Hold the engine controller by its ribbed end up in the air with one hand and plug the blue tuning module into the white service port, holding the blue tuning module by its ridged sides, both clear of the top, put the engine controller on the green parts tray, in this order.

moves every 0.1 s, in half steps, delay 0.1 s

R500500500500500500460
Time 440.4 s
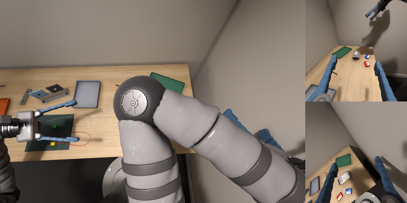C570 R570601271509567574589528463124e496556270 L431628278593531520514520403124e351663206

R499492492498504501460
R499478479494508500460
R501460464488514502500e487492494
R501448451484520501500e489502497
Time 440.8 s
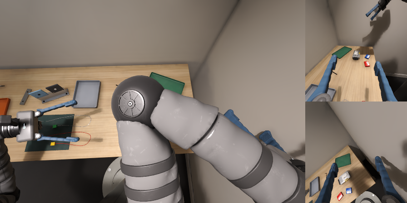C570 R570599269511568572588528460117e495556269 L431628278593531520514520403124e351663206

R502438444481526500466e492516503
R504434442478530499500e494524506
R506434449480534496500e497540509
R510440461480538492500
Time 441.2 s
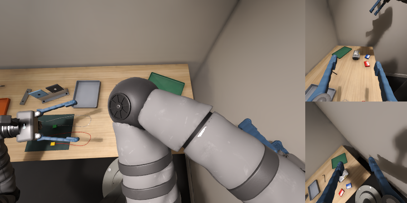C570 R571589259521576561580522445082e493557269 L431628278593531520514520403124e351663206

R513452481485540486500
R516468503489540480500
R517492530494538475500
R515516556498534469500 L500500500500500500472
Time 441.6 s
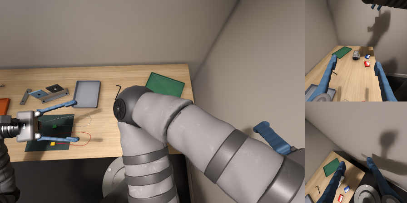C570 R573581256541578547566510426072e492570272 L431628278593531520514520403124e351663206

R507542578503528465500e523752475 L503500503499500504500
R500564595509518463500e533768442 L507498508497500511500
R489582601510508467500e542758410 L513498513494500519500
R481594601512498473500e555736387 L518498515494500525500
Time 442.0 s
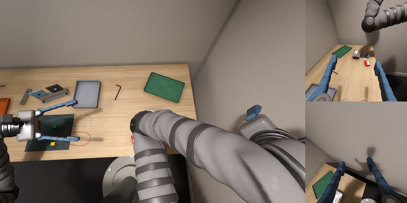C570 R574587269563567539553499415072e496609269 L431628279592535520513520403120e350663208

R472602594510490480500e560702372 L527502516493498530500
R464608586509482484500e566672364 L538506519492496532500
R453612575508476491500e557642361 L551514519492494532500
R446616565505472496500e540616362 L561522518493494530500
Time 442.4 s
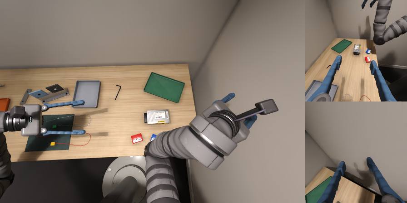C570 R569606286570555546558496418072e508651243 L438629282583553519511517402096e345655228

R437618551503472501500e535594366 L572532514494492527500
R429618539501472504500e545578369 L582542511497492522500
R424618524499474504500 L589548506499490515500
R421618510497478505500 L590552504501492508500e548508535
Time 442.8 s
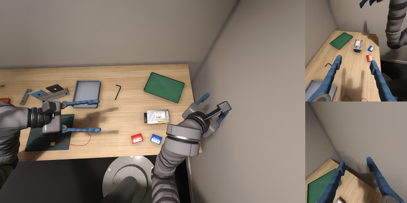C570 R558625293562554556569496428072e514666221 L451635284573565521513516402096e351651242

R418618496497482505500 L589554500503492503500e535506522
R416614484499486504500 L588558498504492499500e531510511
R415608472503488501500 L588560498503492497500e534518499
R414602464506486498500 L588562498502494493500e535520497
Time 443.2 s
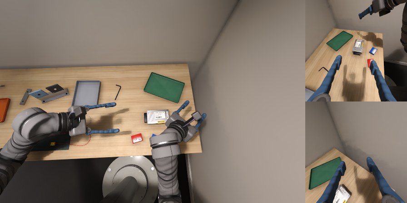C570 R546642292557556560574497433072e519671205 L464643284571566525517518403096e356652245

R411596454507484496500 L585562501501496491500e534520493
R409590448509480495500 L580562507499500490500
R405580443511474496500 L573562516494506487500
R406574439511470496500 L567562524489510485500
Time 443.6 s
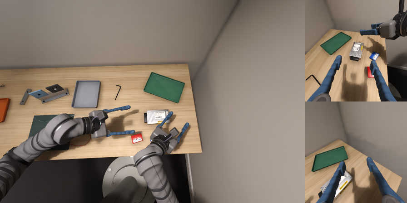C570 R530658285553551568580497440072e525673182 L478654285573563526520517403096e362655244

R409564438510468499500 L559558531485514486500
R417556441508468499500 L550552536483516487500
R428544448507472502500 L540542537482516489500
R441536456506474500500 L530532534485514492500
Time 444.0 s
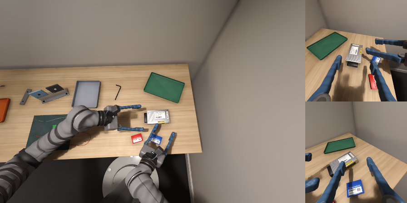C570 R515669275541546579589499455072e536669163 L488664290579559514512507401096e369659243

R458524470504482501500 L519522525490510495500
R478514484 L511512513495506497500
L504504505
R497502499500498500500
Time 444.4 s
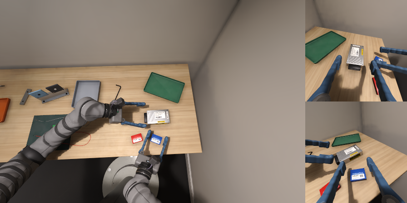C570 R508673270533544584593500463072e542665156 L492667294582557505506501400096e373658246

hold
hold
R499504498498500501500 L503504501
R496518489491500503500 L513520502
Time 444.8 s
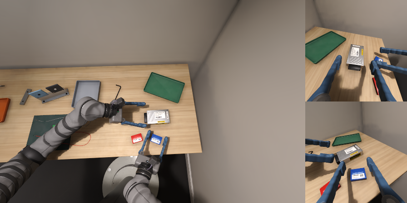C570 R508673270533544584593500464072e543665156 L492667294582557505506501400096e373658246

R493536479481500506500 L526538502
R491546473478500510500 L538556500e537518483
R490546476478500510500 L542562501e542520482
R494534481 L540558501
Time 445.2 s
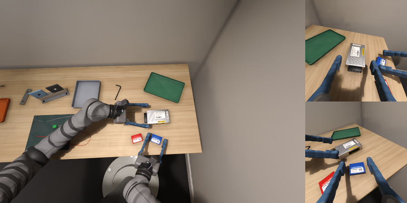C570 R507679266531553579593500464072e542665155 L496674294582557505506500400096e376660245

R497522491 L534550501500500500500
R499510496496500501500 L522534501
R500504500 L511520501
hold
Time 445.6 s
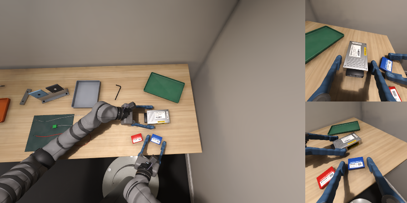C570 R506683265530557577593500464072e542665155 L502682294582557505506500400096e382662243

L500504500
hold
R500500500500500500468 L500500500500500500464
hold
hold
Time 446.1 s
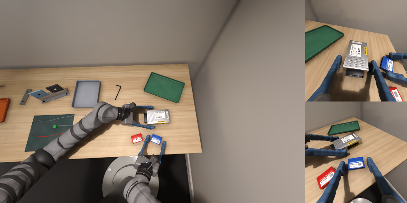C570 R506683265529557576593500464072e542665155 L502683294582557505506500400096e382662243

hold
hold
hold
hold
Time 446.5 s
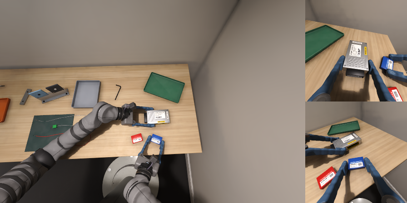C570 R506683265529557576593500464053e542665155 L502683294582557505506500400074e382662243

hold
R492486503501498497500 L490482501500506500500
R484472508503498497500 L477462506500514500500
R465454516508496497500 L458442512503524501500
R451446523509492497500 L441436518503532501500
R436446528514484497500 L422440524501538502500e451440567
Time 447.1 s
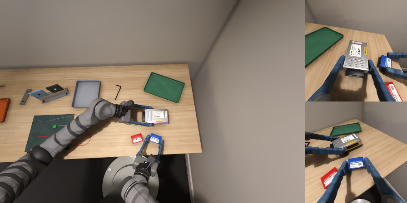C570 R504679266529556578594499465053e539666156 L498678295582558500499501400074e379659247

R429452532516476499500 L405446530501542502500e448434566
R428464531517468501500 L391456534501544502500
R432478525515462501500 L386464536501544502500
R437488521511458503500 L384470537501544502500
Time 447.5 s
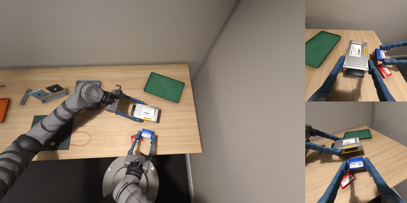C570 R493670271521549585597501476053e534669161 L484669300578560482476501403074e371648258

R441494518509456503500 L385474534501544504500
R442494517507456502500 L387476534503544503500
R441494518506454500500 L390478531503544503500
R435488520504454501500 L394478529501544504500e493420549
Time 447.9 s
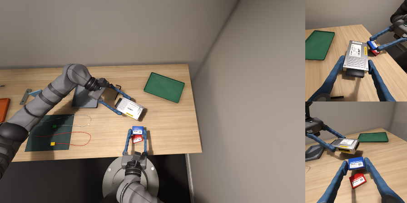C570 R482669275499543590600502500053e546666168 L464665306570561463452502412074e363634268

R430484524502454499500 L399478526501544504500
R423478528500456500500 L405478524501544504500
R418474532499458498500 L412478521501544504500
R415472531499460498500 L426480519501540504500
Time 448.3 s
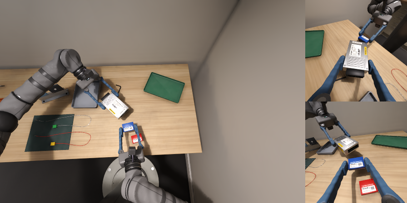C570 R470666279476542588597501525053e554664181 L447662310557563447431502428074e362621276

R418470527497464497500 L439482514501534504500
R427476522495470497500 L453486510501528504500
R440482516495478497500 L466490507501522502500
R461490509497486499500 L480494504501514502500
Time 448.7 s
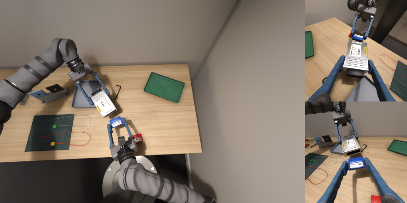C570 R457662284460543581589500545053e553663197 L436659313543565437417501444074e366609282

R480494504
hold
R498500501500498500500 L498498501498502501500
hold
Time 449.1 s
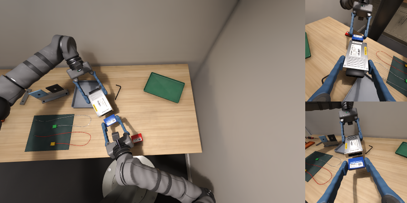C570 R452660285455544578587500550053e552663203 L433658313539566435414500449074e368606283

hold
hold
L500498500499500498500
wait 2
R493500511503500503500
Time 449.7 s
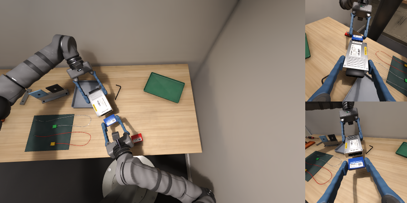C570 R452660285455544577586500551053e552663203 L433658314538565434414500450074e368606284

R488498521506500504500
R483498525506500504500
R486496522
R487498519
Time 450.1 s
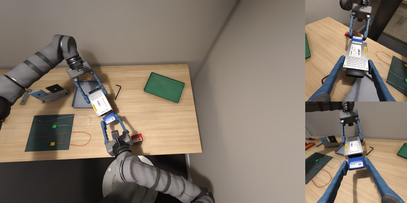C570 R450660287454542578586500551053e551663204 L433658314538565434414500450074e368606284

R488496521
R487496523
R487496523
R486494526
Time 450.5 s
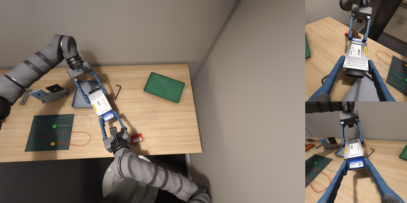C570 R448660291454541578586500551053e548664206 L433658314538565435414500450074e368606284

R482494529
R480492534 L508500491
R480492534503500503500
R484492528
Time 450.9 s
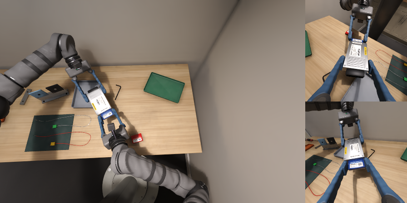C570 R446660294454543578586500550054e546664210 L432658315538566436414500449074e368605284

hold
R500490506500500500500
R508492491495500497500
R513496481
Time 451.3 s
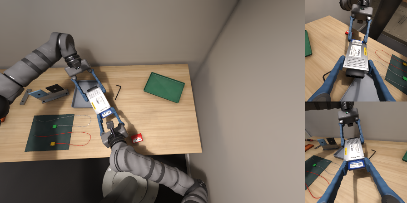C570 R445660295454543578586501551053e545663211 L431657316538566435414500449074e368605284

R514498478497500499500
R509500482
hold
hold
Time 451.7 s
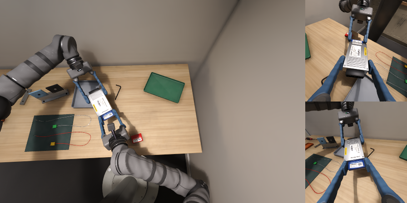C570 R447659292455545577587500550053e547663211 L434658313539564434414500450074e368606284

hold
R501498497
R500498500500500500524
R498498501
hold
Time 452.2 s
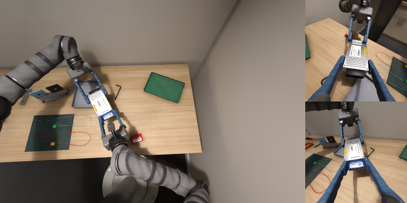C570 R447660292455545577587500550054e547663210 L433658313539564434414500450074e368606284

hold
hold
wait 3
R515498476
R527496455 L504498501
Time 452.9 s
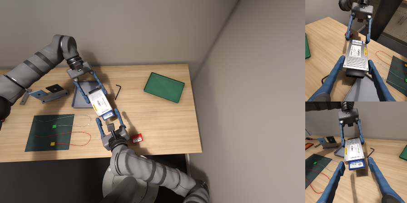C570 R447659292455545577587500550078e547663211 L433658314538565434414500450074e368606283

R535496442501510502500 L526500508497490499500
R535498446503520503500 L553502518497482497500
R528500457505522503500 L582504530496470495500
R523500469505520503500 L601504538498464494500
